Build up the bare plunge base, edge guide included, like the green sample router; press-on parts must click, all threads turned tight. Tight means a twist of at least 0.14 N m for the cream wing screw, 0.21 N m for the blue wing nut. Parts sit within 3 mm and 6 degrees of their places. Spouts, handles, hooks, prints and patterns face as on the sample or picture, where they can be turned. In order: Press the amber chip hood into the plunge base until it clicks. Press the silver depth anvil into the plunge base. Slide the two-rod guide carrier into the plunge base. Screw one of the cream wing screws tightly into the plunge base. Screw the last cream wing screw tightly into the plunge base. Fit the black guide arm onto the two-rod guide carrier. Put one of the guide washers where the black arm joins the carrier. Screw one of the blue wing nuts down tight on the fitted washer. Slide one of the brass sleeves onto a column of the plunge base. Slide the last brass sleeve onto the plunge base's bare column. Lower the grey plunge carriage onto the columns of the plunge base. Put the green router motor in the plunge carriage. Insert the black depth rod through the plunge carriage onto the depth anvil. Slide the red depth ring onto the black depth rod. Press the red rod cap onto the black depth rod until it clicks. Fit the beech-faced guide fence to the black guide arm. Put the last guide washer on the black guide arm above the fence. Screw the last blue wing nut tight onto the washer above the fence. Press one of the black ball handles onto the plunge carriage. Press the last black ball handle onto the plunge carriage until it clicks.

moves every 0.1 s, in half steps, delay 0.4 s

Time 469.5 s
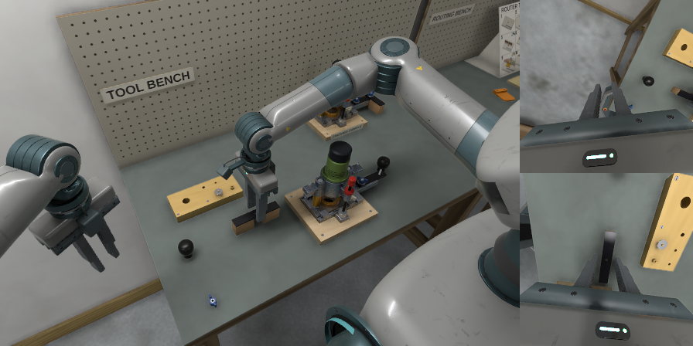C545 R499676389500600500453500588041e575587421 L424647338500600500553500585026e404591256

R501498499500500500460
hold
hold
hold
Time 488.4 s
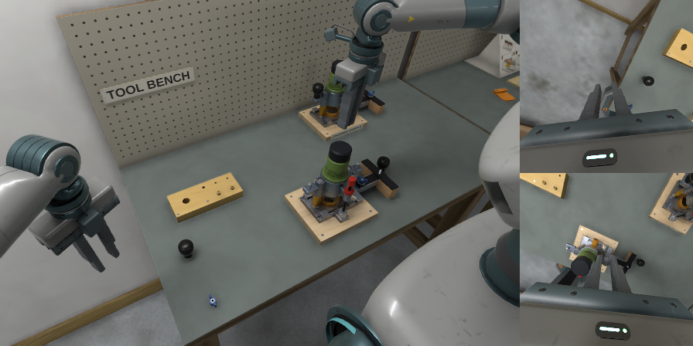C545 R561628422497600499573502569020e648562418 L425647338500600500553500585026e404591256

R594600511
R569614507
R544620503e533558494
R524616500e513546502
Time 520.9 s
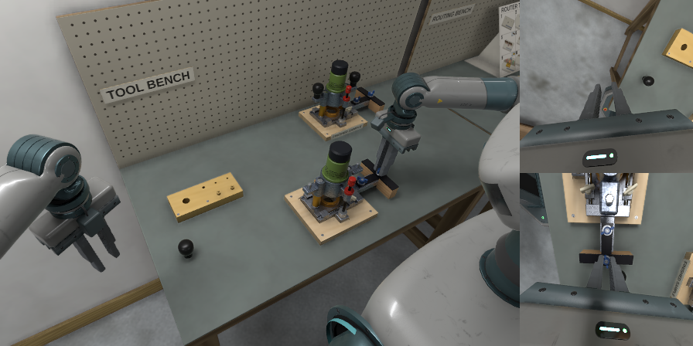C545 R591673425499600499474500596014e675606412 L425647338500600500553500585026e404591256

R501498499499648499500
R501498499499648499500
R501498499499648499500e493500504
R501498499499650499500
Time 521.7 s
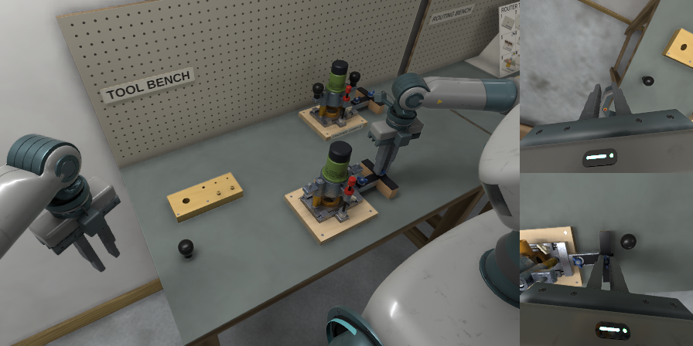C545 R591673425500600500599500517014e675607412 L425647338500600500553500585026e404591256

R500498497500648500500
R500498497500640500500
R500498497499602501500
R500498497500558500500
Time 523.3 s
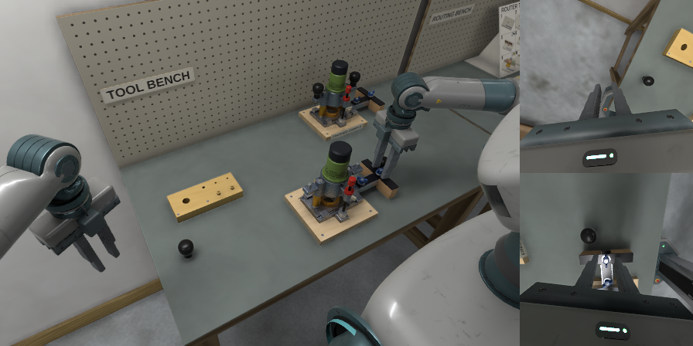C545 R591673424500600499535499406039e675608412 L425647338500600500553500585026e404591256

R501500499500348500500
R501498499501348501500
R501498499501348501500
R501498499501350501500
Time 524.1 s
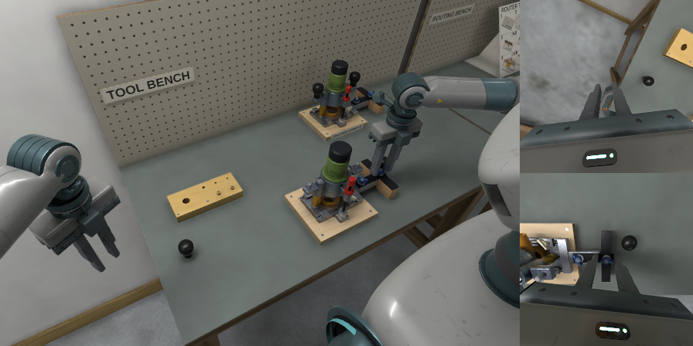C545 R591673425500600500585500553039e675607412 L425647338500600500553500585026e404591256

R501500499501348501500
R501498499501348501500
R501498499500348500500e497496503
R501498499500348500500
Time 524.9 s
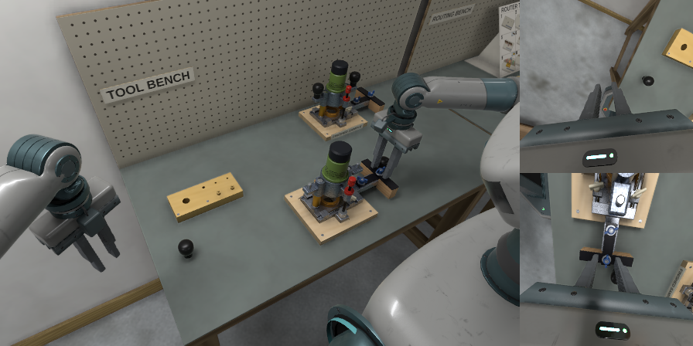C545 R591673425500600500444500583039e675606412 L425647338500600500553500585026e404591256

R501498499500348500500
R501498499501348501500
R501500499501348501500e496496501
R501500499501348501500
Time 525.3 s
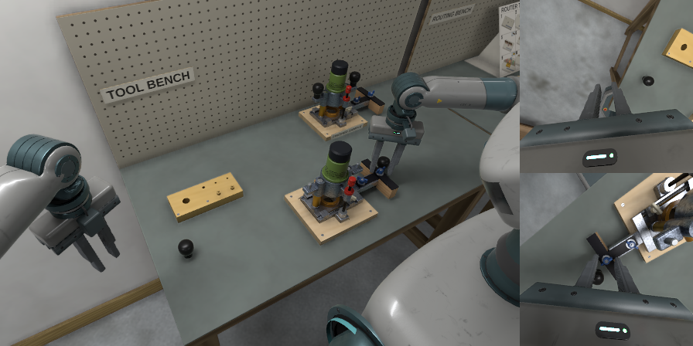C545 R591673425500600500400500502039e675606412 L425647338500600500553500585026e404591256

R501498499500350500500
R501498499500384500500
R500498497500430500500
hold
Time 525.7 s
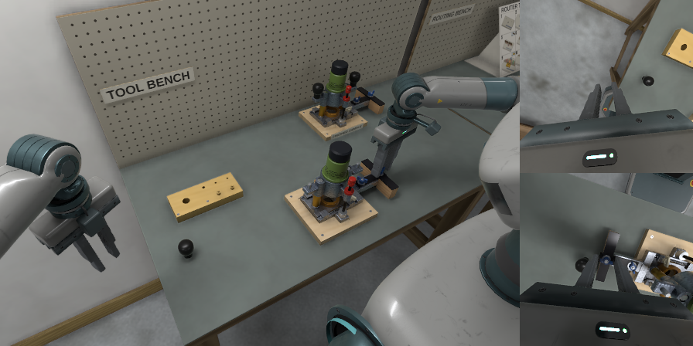C545 R591673425500600500425500433039e675606412 L425647338500600500553500585026e404591256

R501498499500490500500
R501498499
hold
hold
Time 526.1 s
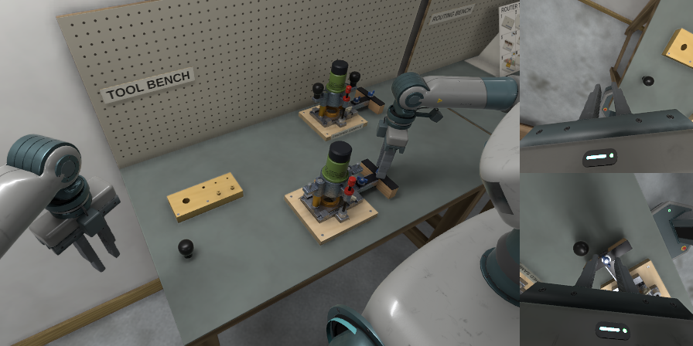C545 R591673425500600500476499403039e675605412 L425647338500600500553500585026e404591256

R501500499500510500461
R501500499500526500500
R501498499500564500500
R501498499500602500500e494498503
R501498499500630500500
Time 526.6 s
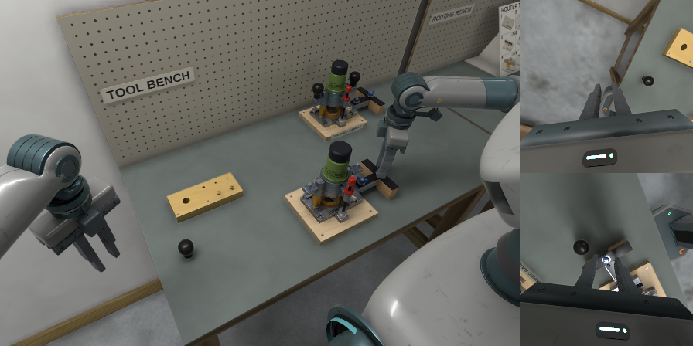C545 R591673425500600499478499402039e675605412 L425647338500600500553500585026e404591256

R501498499500642500500
R501498499500646500500
R501498499500648500500e499498501
R501498499500648500500
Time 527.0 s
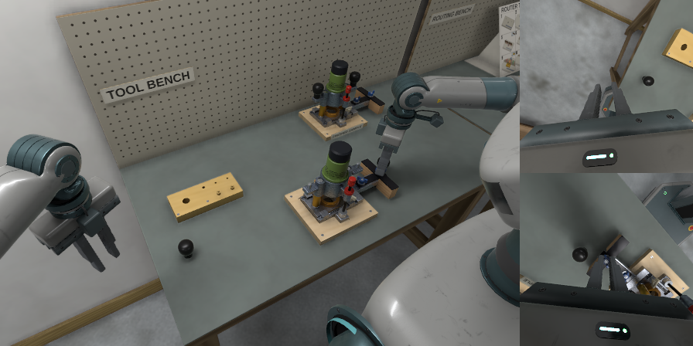C545 R591673425500600500436499423014e675605412 L425647338500600500553500585026e404591256

R501498499500648500500
R501498499499648499500
R501498499499648499500
R501498499499648499500e494502503
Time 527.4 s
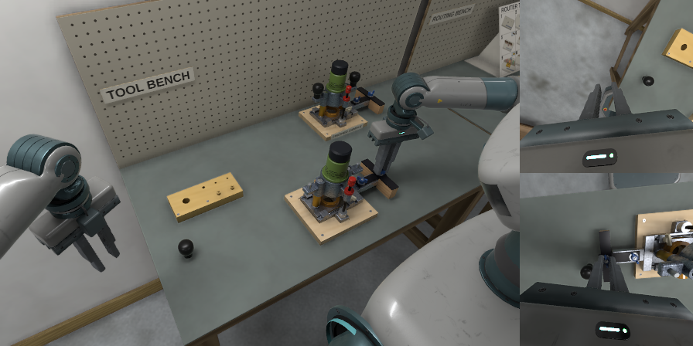C545 R591673425499600500400499495014e675605412 L425647338500600500553500585026e404591256

R501498499501648499500
R501498499499650499500
R501498499499650499500
R501498499499650499500e497502503
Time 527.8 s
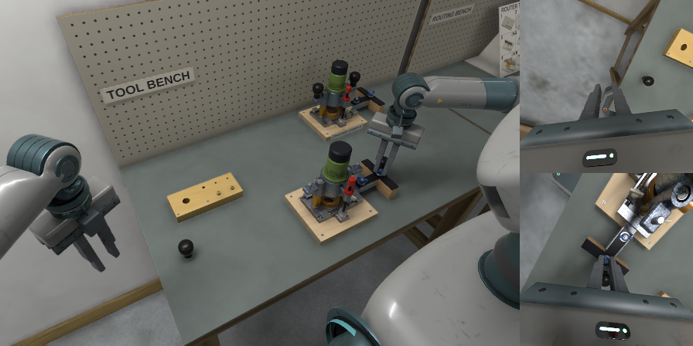C545 R591673425499600500429500570014e675606412 L425647338500600500553500585026e404591256

R501498499499648499500
R501498499499648499500
R501498499499648499500e497500503
R501498499499648499500
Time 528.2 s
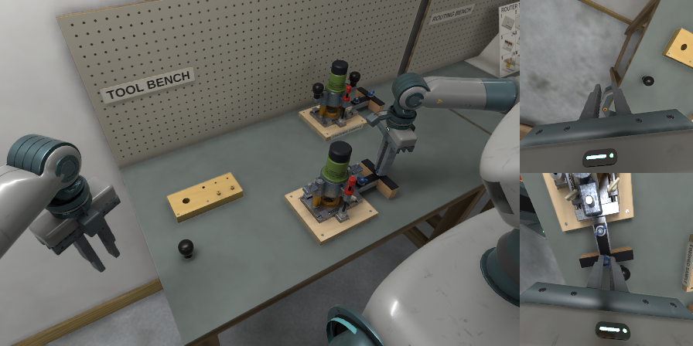C545 R591673425499600500495500600014e675607412 L425647338500600500553500585026e404591256

R501498499499648499500
R501498499499648499500
R501498499500648500500e499502501
R501498499500650500500
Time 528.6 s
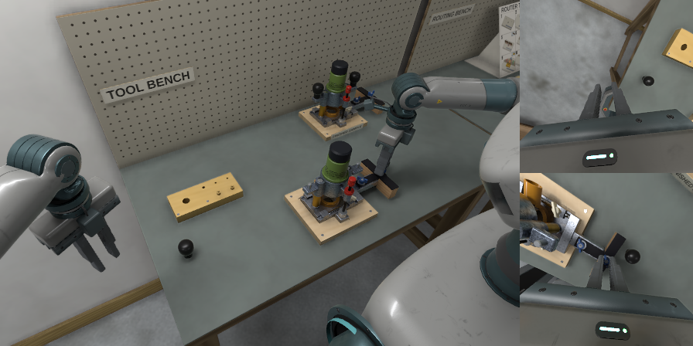C545 R591673425499600500570500571014e675607412 L425647338500600500553500585026e404591256

R501498499500650500500
R501498499500648500500e499500501
R501498499500648500500
R500498497500648500500
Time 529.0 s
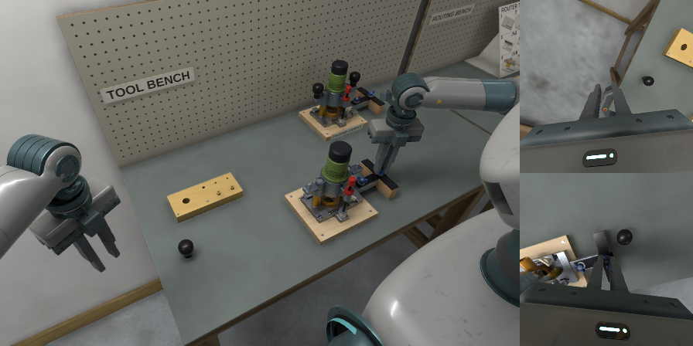C545 R591673425500600500600500496014e675607412 L425647338500600500553500585026e404591256

R500498497500642500500
R500498497500602500500e497496503
R500498497500558500500
hold
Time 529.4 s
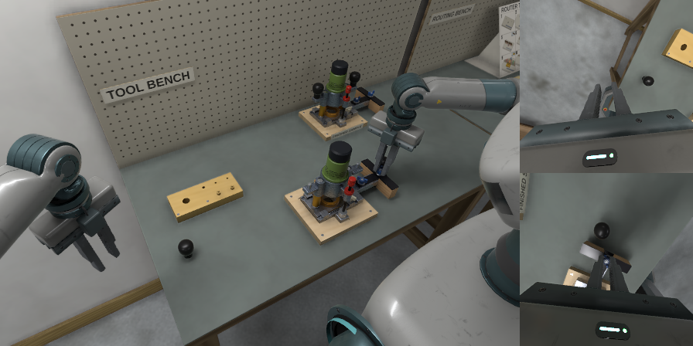C545 R591673425500600500555500417014e675607412 L425647338500600500553500585026e404591256

hold
hold
hold
R501498499500488500525
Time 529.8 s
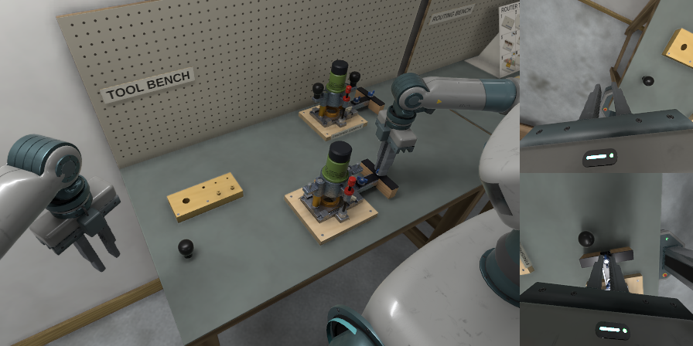C545 R591673425500600500514500401014e675607412 L425647338500600500553500585026e404591256

R501498499500470500500
R501498499500432500500
R501500499501396501500
R501500499501370501500
R501498499501358501500
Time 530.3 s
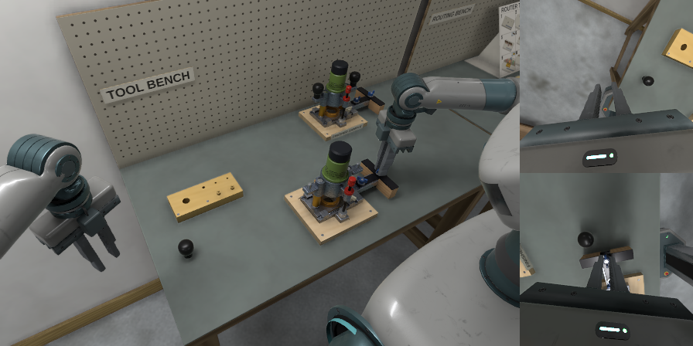C545 R591673425500600500514500401016e675607412 L425647338500600500553500585026e404591256

R501498499500354500500e497496503
R501498499500352500500
R501498499500352500500
R501498499501352501500
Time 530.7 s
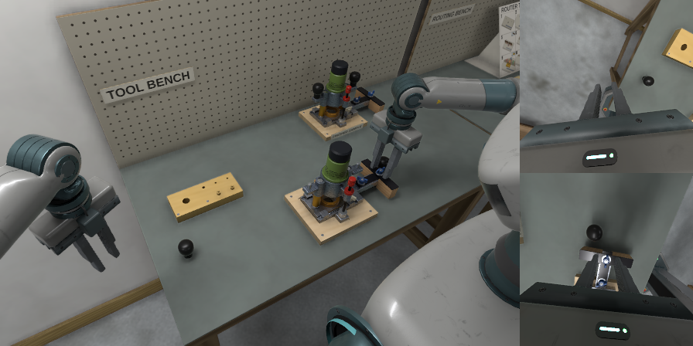C545 R591673425500600500566500425039e675607412 L425647338500600500553500585026e404591256

R501498499501352501500e500498500
R501498499501352501500
R501498499500352500500
R501500499500352500500
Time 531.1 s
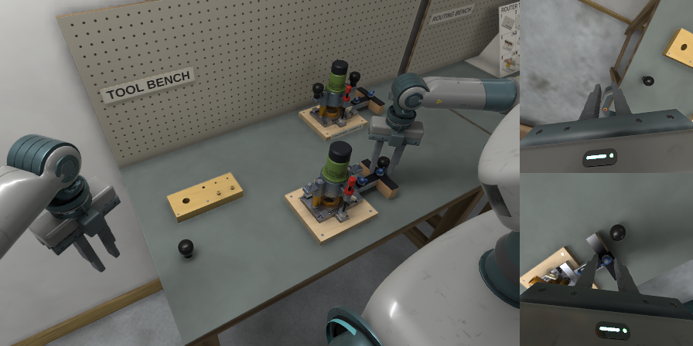C545 R591673425500600500599500488039e675607412 L425647338500600500553500585026e404591256

R500500497500352500500e497498503
R501498499501352501500
R501498499501352501500
R501498499500352500500e497496503
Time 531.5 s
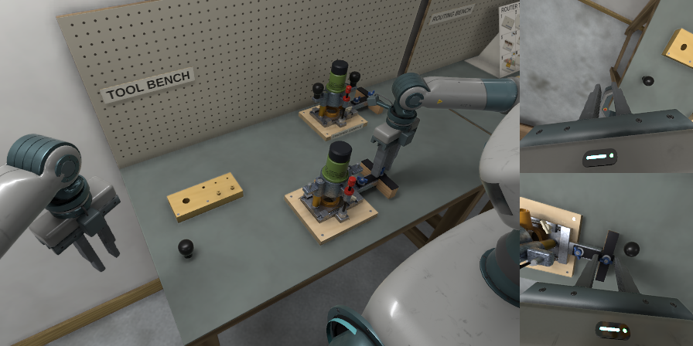C545 R591673425500600500575500566039e675607412 L425647338500600500553500585026e404591256

R500498497500352500500
R500498497500352500500
R501498499500352500500
R501498499501352501500e496498501
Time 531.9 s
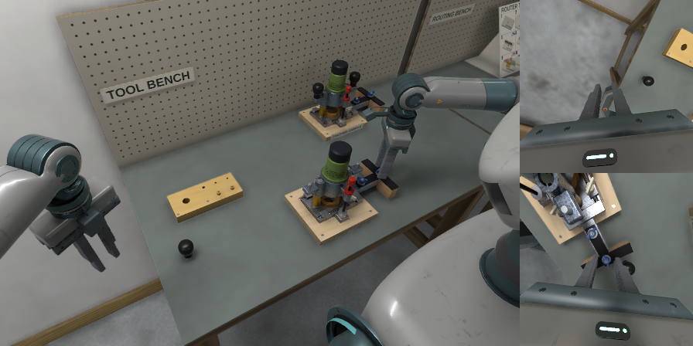C545 R591673425499600500492500600039e675606412 L425647338500600500553500585026e404591256

R501498499501352501500
R501498499501352501500
R501498499500352500500e497496503
R501500499501352499500
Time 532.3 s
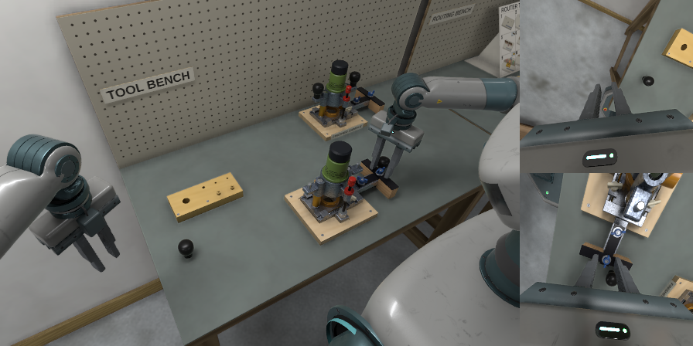C545 R591673425500600500421500561039e675606412 L425647338500600500553500585026e404591256

R500498500501352499500
R501498499500352500500
R501498499500352500500e497494503
R501500499500360500500
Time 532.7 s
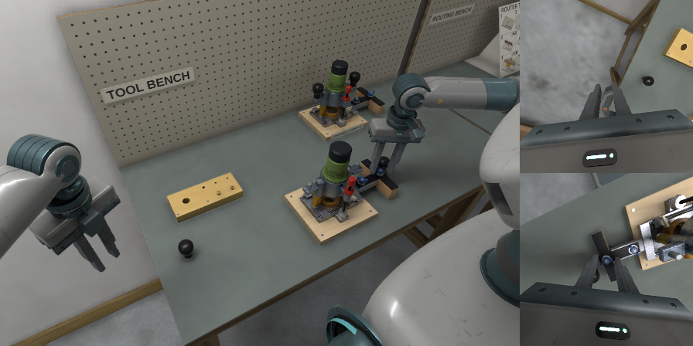C545 R591673425499600500402499482039e675605412 L425647338500600500553500585026e404591256

R501500499501400501500
R501498499500444500500
hold
hold
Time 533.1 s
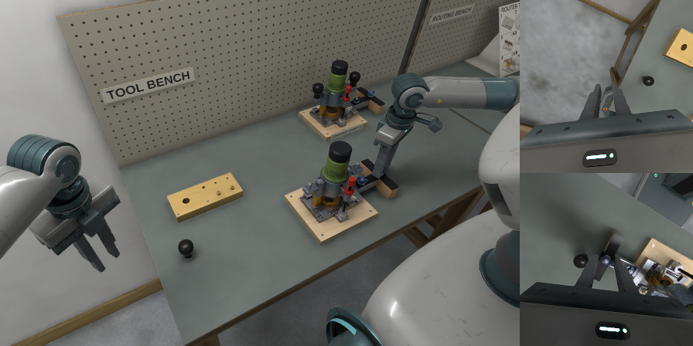C545 R591673425500600500447500415039e675605412 L425647338500600500553500585026e404591256

hold
hold
R500498497501510501461
R500498497501526501500
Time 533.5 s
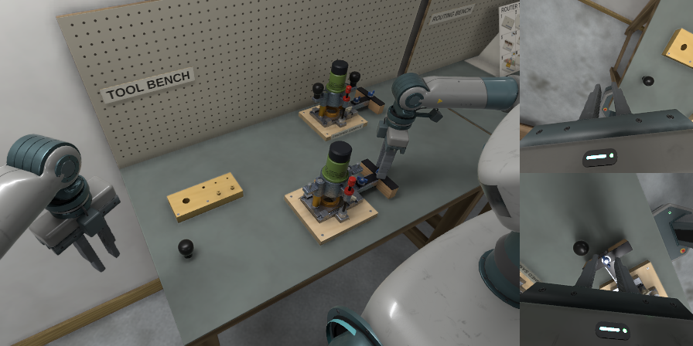C545 R591673425500600500478500402039e675605412 L425647338500600500553500585026e404591256

R501498499500564500500
R501498499500602500500
R501498499500630500500e499500501
R501498499500642500500
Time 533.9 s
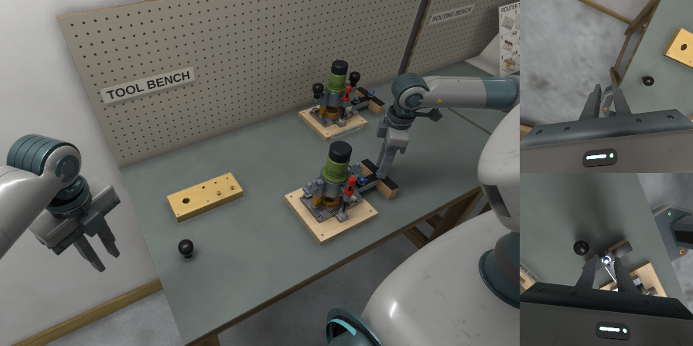C545 R591673425500600500476500403014e675605412 L425647338500600500553500585026e404591256

R501498499500646500500
R501498499500648500500
R501498499500648500500e499500501
R501498499500648500500
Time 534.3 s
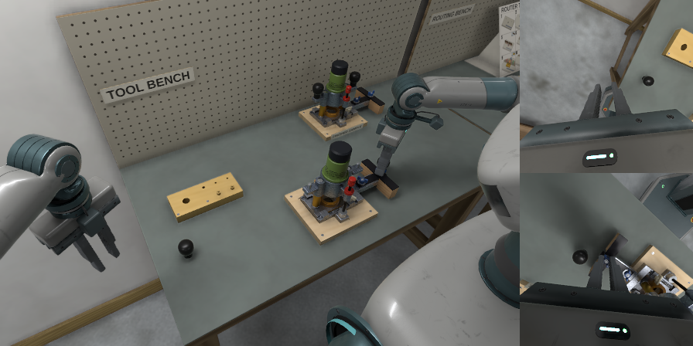C545 R591673425500600500429500430014e675605412 L425647338500600500553500585026e404591256

R500498497500648500500
R500498497500648500500
R500498497500648500500
R500498497500646500500e499502501
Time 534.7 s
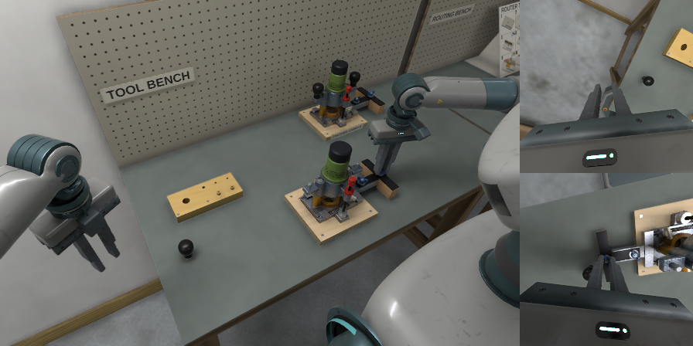C545 R591673425500600500400500505014e675605412 L425647338500600500553500585026e404591256

R500498497500636500500
R500498497500626500500
R501498499500618500500
R500498500500614500500e497496503
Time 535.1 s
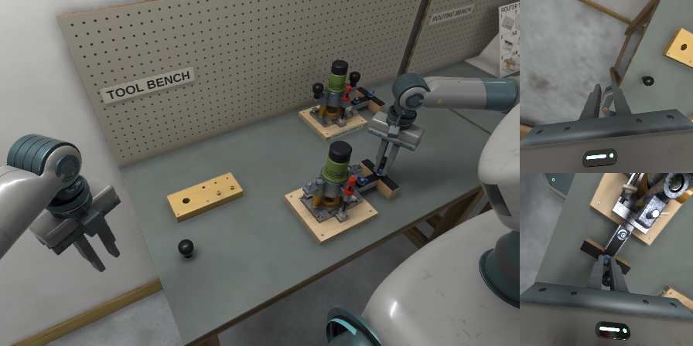C545 R591673425500600500429500570014e675606412 L425647338500600500553500585026e404591256

R500498500500612500500
R500498500500612500500
R500498500500610500500
R501498499500610500500
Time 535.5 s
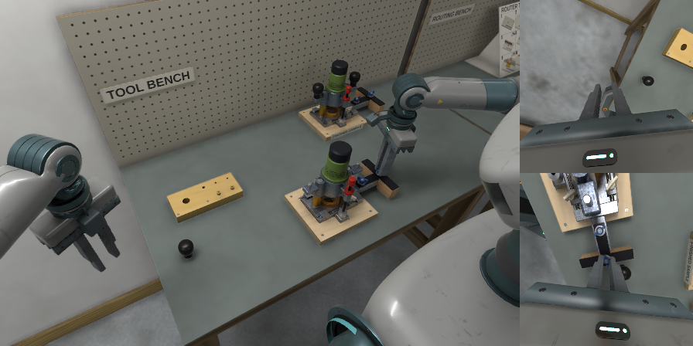C545 R591673425499600500495500600014e675607412 L425647338500600500553500585026e404591256

R501498499500612500500
R501498499500612500500
R501498499500612500500e494496503
R501498499500612500500
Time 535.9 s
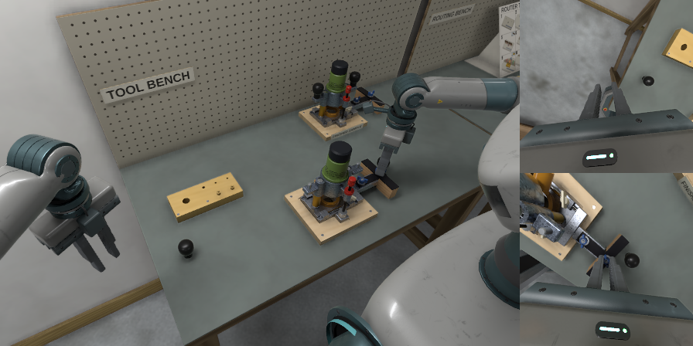C545 R591673425499600500561500579014e675606412 L425647338500600500553500585026e404591256

R501498499500612500500
R501498499500612500500
R501498499500610500500
R501498499500610500500
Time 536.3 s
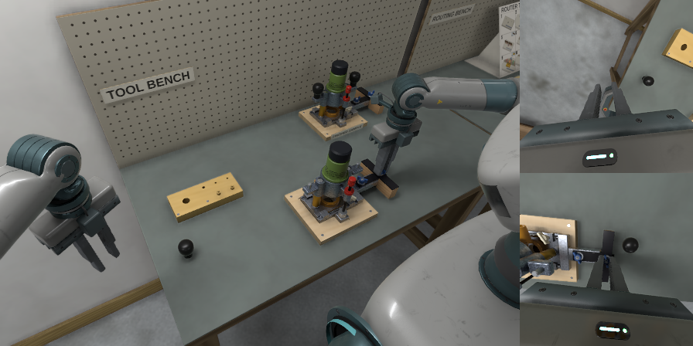C545 R591673425499600500596501528014e675606412 L425647338500600500553500585026e404591256

R501498499500610500500
R501498499500612500500e494500503
R501498499500612500500
R501498499500610500500
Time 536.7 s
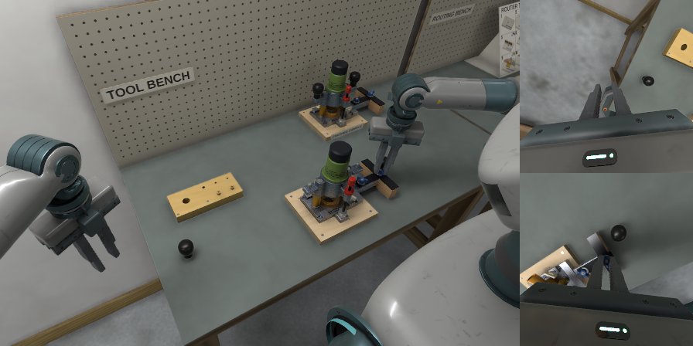C545 R591673425499600500594501466014e675607412 L425647338500600500553500585026e404591256

R501498499500600500500
R501498499500584500500
R501498499500556500500
hold
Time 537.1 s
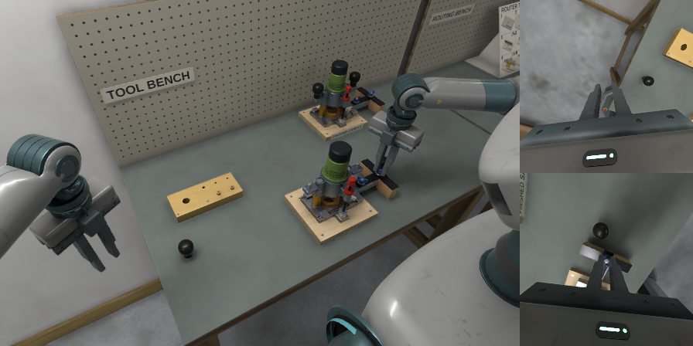C545 R591673425499600500563500422014e675607412 L425647338500600500553500585026e404591256

hold
hold
hold
hold
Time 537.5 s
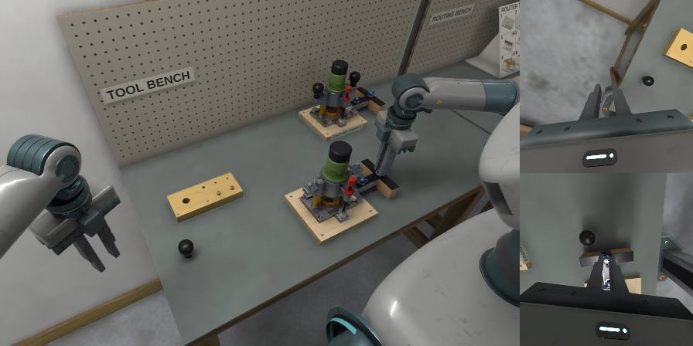C545 R591673425500600500518500402014e675608412 L425647338500600500553500585026e404591256

R503498497500490500525
R503498497501472499500
R503498497501432499500e497496503
R501498499500394500500
R500498500500366500500
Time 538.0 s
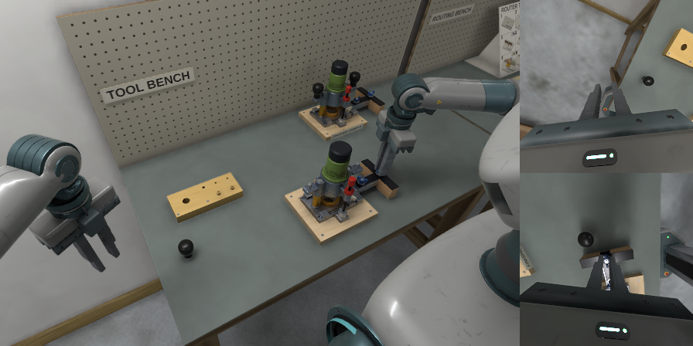C545 R591673425500600500513500401014e675608412 L425647338500600500553500585026e404591256

R501498499500354500500e494494503
R501498499500350500500
R500498497500350500500
R501498499500350500500
